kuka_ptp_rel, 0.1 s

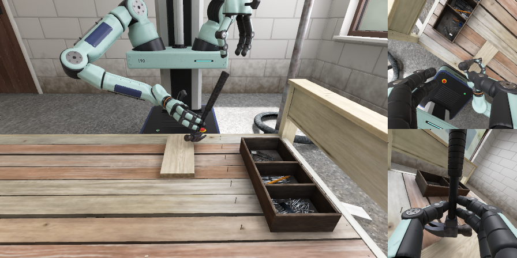R joints 42 103 27 119 -30 -66 10, 497 101 471, 69 69 -21, 71 -58 40, 13, tips 0 -18 176, 15 17 177, -15 17 177. L joints -61 27 -65 128 -5 46 110, 442 223 741, 0 0 -100, 62 -78 0, 69, tips 0 47 175, 15 -45 177, -15 -45 177. Torso joints 276. Camera 1191 71 823, -88 1 -48, 1 100 0

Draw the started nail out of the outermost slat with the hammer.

R: PTP_REL {A1 1.33, A2 3.37, A3 -0.01, A4 -2.74, A5 -5.26, A6 0.23, A7 4.80}
R: GRIP(0.0)
L: PTP_REL {A1 -1.73, A2 0.15, A3 -0.96, A4 0.62, A5 0.51, A6 -0.28, A7 2.14}
L: GRIP(69.3)
